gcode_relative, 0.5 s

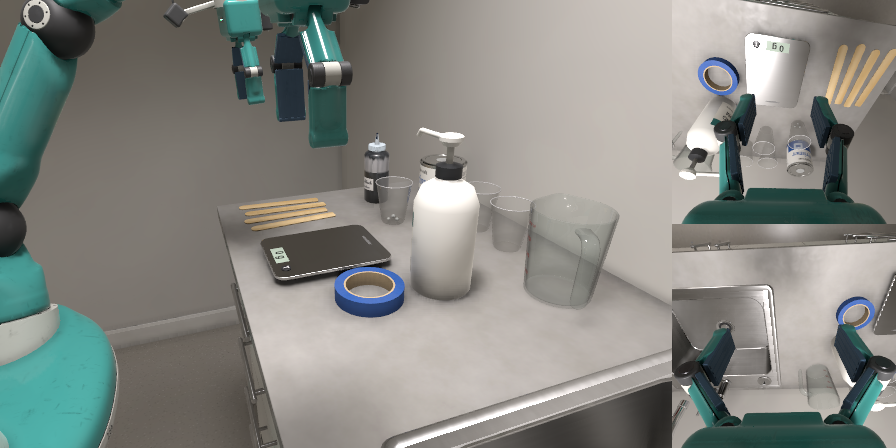R 473 -246 324, 0 0 -100, 0 100 0, 96. L 489 155 309, 6 1 -100, -10 100 0, 56. Camera 380 -588 396, 29 87 -40, 95 -33 -2

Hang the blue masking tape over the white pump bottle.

T1 G91 G1 X0.1 Y0.0 Z0.0
T2 G91 G1 X46.3 Y-80.0 Z-59.8 A0.8 B-8.0 C15.2 S56.0
